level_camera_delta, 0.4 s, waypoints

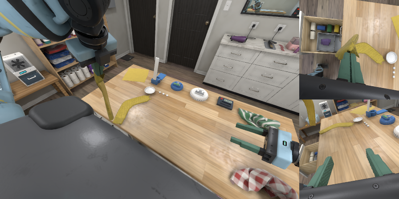R 330 374 179, -70 34 63, 68 2 74, 68. L -178 200 322, -31 90 29, 66 -1 75, 1. Base. Head 32 47. Camera 1391, 0 73 68, 100 0 0

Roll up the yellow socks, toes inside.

L500500500500500500499 B500500500 E500500
